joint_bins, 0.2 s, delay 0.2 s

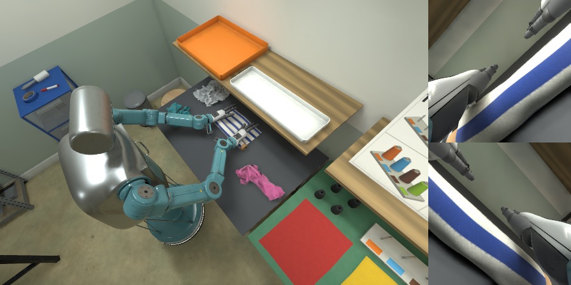R joints 51 14 -68 64 -21 -45 83, 666 -94 0, 47 0 -88, 88 0 47, 29, tips 55 104 74, 27 143 97, 4 153 102. L joints 47 13 -61 65 -23 -44 77, 664 95 0, 47 0 -88, -88 0 -47, 29, tips 54 -104 75, 27 -144 97, 4 -153 102. Torso joints 295. Base. Camera 243 -579 1073, 20 47 -86, 80 -59 -13

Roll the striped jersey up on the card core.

118 138 129 154 125 114 126 77 128 128 128 128 128 128 128 128 128 117 136 129 153 125 115 126 78 128 128 128 128 128 128 128 128 128 128 128 128 128
